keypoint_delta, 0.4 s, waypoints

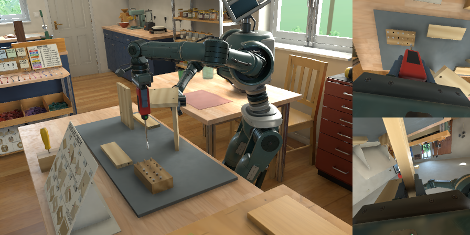R -33 547 1509, -2 2 -100, 100 -1 -2, 18. L -151 407 1205, 0 100 0, -36 0 93, 42. Base. Camera 737, -2 37 93, 100 5 0

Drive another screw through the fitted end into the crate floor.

R500500500519501499483501500 L552371578502499489497499509 B500500500
